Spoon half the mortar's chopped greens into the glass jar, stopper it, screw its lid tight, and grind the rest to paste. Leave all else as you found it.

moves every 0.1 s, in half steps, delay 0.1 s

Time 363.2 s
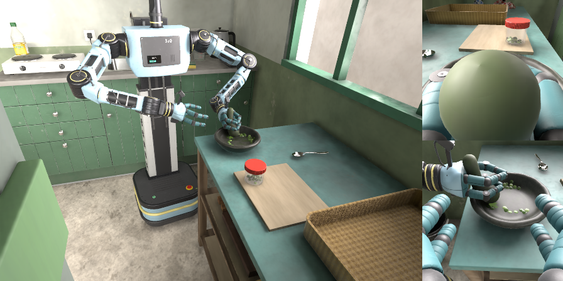C530 R491617506590532531532500405087t519448632i519552631m481553631r481448631e368584505 L532634515540511409408501460000t519507631i519495631m481492629r481506629e551585614

Lt500498499
hold
Lr500499500
hold
hold
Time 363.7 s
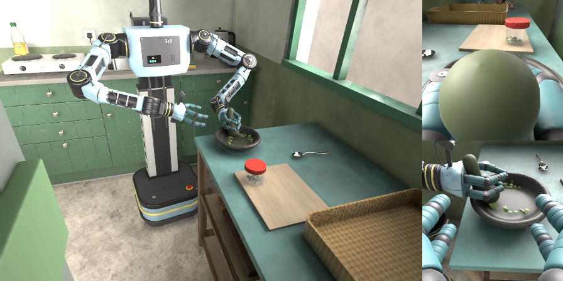C530 R491617506590532531532500405087t519448632i519552631m481553631r481448631e368584505 L532634515540511409408501460000t519508631i519495631m481491629r481507629e551585614

Lt500498499
Li500504498
hold
hold
hold
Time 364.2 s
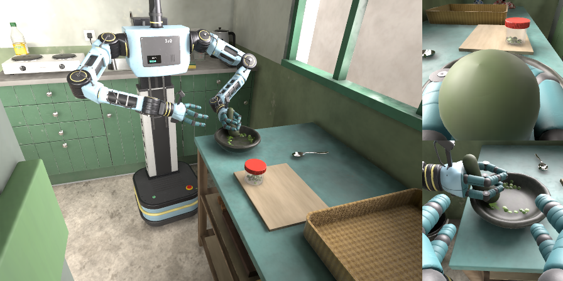C530 R491617506590532531532500405087t519448632i519552631m481553631r481448631e368584505 L532634515540511409408501460000t519508631i519495631m481491629r481507629e551585614

hold
hold
hold
hold
Li500504498
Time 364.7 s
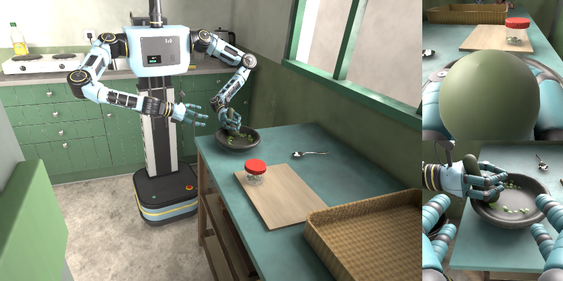C530 R491617506590532531532500405087t519448632i519552631m481553631r481448631e368584505 L532634515540511409408501460000t519508631i519495631m481491629r481507629e551585614

Lt500498499i500503498
Li500504498
hold
Li500503498
Li500504498
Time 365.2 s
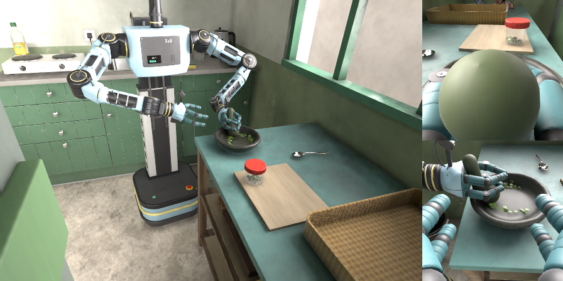C530 R491617506590532531532500405087t519448632i519552631m481553631r481448631e368584505 L532634515540511409408501460000t519508631i519495631m481491629r481507629e551585614

hold
Li500503498
Li500504498
hold
Li500503499
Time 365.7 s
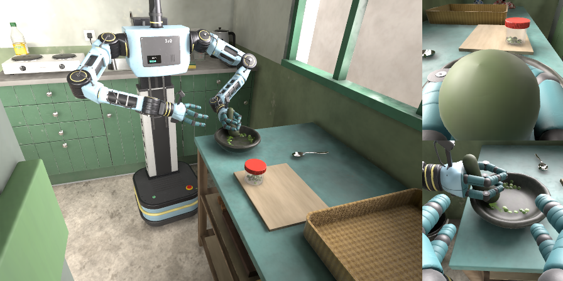C530 R491617506590532531532500405087t519448632i519552631m481553631r481448631e368584505 L532634515540511409408501460000t519508631i519495630m481491629r481507629e551585614

Li500504498
hold
hold
hold
hold
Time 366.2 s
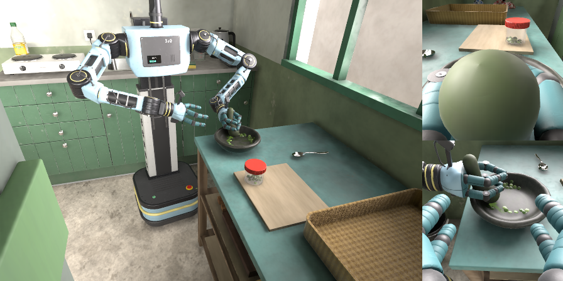C530 R491617506590532531532500405087t519448632i519552631m481553631r481448631e368584505 L532634515540511409408501460000t519508631i519495630m481491629r481507629e551585614

Li500503499
Li500504499
hold
Li500503498
Li500504498
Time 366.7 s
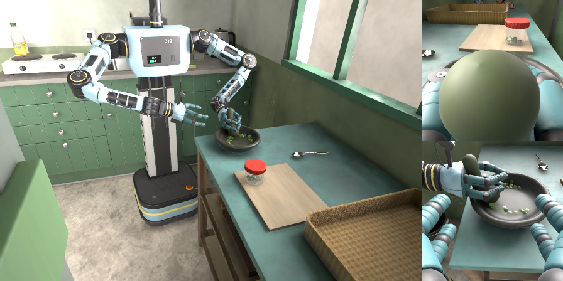C530 R491617506590532531532500405087t519448632i519552631m481553631r481448631e368584505 L532634515540511409408501460000t519508631i519495631m481491629r481507629e551585614

Li500503498
Li500504498
hold
hold
Lt500499499
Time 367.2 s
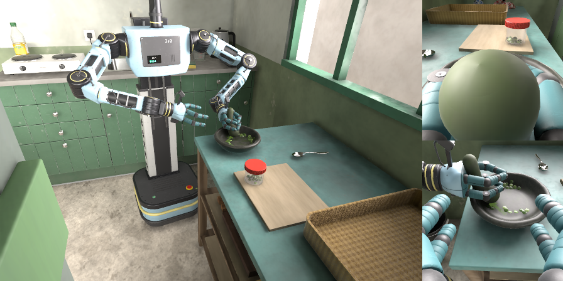C530 R491617506590532531532500405087t519448632i519552631m481553631r481448631e368584505 L532634515540511409408501460000t519508631i519495630m481491629r481507629e551585614

hold
Li500503499
Li500504499
hold
Li500503498
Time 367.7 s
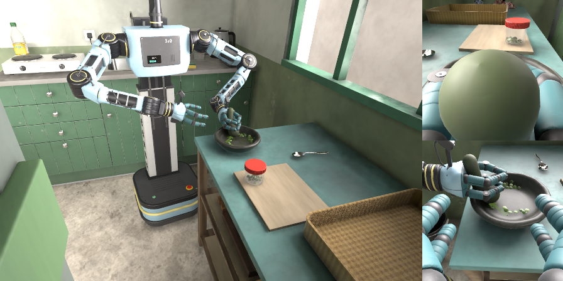C530 R491617506590532531532500405087t519448632i519552631m481553631r481448631e368584505 L532634515540511409408501460000t519509630i519496631m481491629r481507629e551585614

Li500503498
hold
Lt500498499
hold
hold
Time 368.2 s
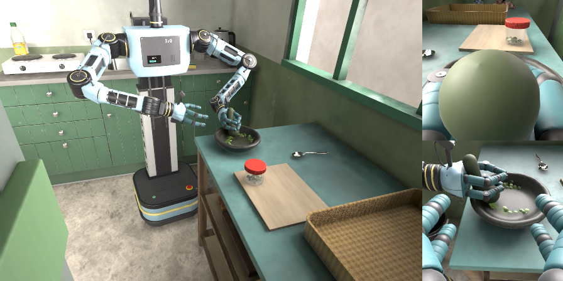C530 R491617506590532531532500405087t519448632i519552631m481553631r481448631e368584505 L532634515540511409408501460000t519509630i519496630m481491629r481507629e551585614

hold
hold
hold
Li500503499
hold
